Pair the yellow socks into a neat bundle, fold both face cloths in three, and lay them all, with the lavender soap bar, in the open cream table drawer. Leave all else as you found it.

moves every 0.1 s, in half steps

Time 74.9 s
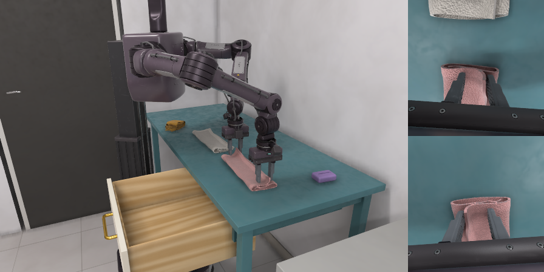C520 R553633495500600500404500471040e495527465 L532633557500600500596500530040e543527621

hold
hold
R499498501
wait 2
R503472503 L503472503
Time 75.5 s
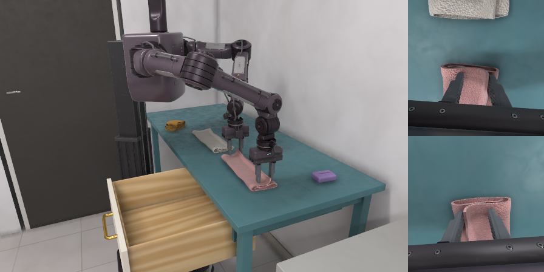C520 R553633495500600500404500471040e495527465 L532633557500600500596500530040e543527621

R507444504500498500510 L507444504500502500510
R508426506500492500500 L510428507500508500500e498450510
R507426507500484500500 L508428509500516500500
R503454503501462501500 L503454506497538497500
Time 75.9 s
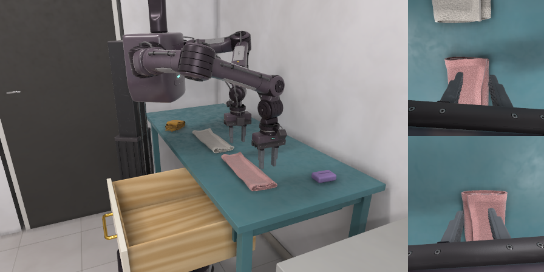C520 R555618496500600501408501461045e494521464 L534618558500600499598500519049e543517624

R496488498504440502500e503480506 L497488503496560496500
R493504496506428500500 L494506503496572496500e497482503
R493506496507426499500 L493508504496574496500
R492508497507426499500 L491508503496574496500
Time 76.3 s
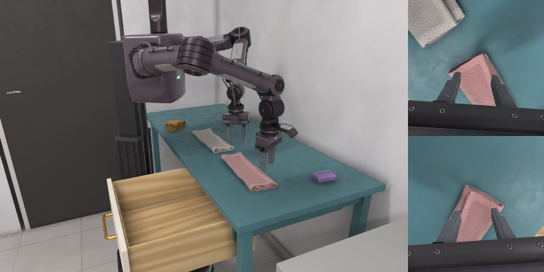C520 R554619494498600505442503419050e493517464 L533619558502600495594496465050e542513625

R489510497506424497500 L491510503494574494500
R492508497507424496500 L493510504496576493500e497484500
R490508496509426495500e497506497 L491510505497574491500e497482497
R490508496509430495500e496512496 L491508503496570493500e497486497
